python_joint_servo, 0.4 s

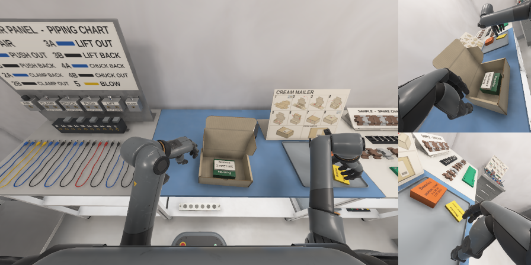R joints 2 21 24 98 -16 -99 73, 399 -599 959, 3 3 -100, -17 -99 -3, 74, tips 17 1 124, 28 91 125, 6 92 124, -17 92 121. L joints -11 -2 -29 144 13 -90 -21, 402 39 1053, 14 -16 -98, -64 74 -21, 21, tips 17 -28 124, 25 -65 125, 6 -66 125, -14 -66 121. Torso joints 763. Base. Head 0 49. Camera 128 0 1516, 66 0 -75, 0 -100 0
right.servo_j([0.041, 0.365, 0.413, 1.718, -0.276, -1.721, 1.272])
right.gripper.move(0.074)
right.move_thumb(0.017, 0.001, 0.124)
right.move_index(0.028, 0.091, 0.125)
right.move_middle(0.006, 0.092, 0.124)
right.move_ring(-0.017, 0.092, 0.121)
left.servo_j([-0.198, -0.040, -0.514, 2.508, 0.222, -1.568, -0.371])
left.gripper.move(0.021)
left.move_thumb(0.017, -0.028, 0.124)
left.move_index(0.025, -0.065, 0.125)
left.move_middle(0.006, -0.066, 0.125)
left.move_ring(-0.014, -0.066, 0.121)
torso.move(0.763)
base.move(0.000, 0.000, 0.000)
head.move(-0.001, 0.849)

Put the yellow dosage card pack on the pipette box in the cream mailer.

right.servo_j([0.229, 0.518, 0.461, 1.255, -0.303, -1.596, 1.465])
right.move_index(0.028, 0.092, 0.125)
left.move_index(0.025, -0.066, 0.125)
head.move(-0.003, 0.849)
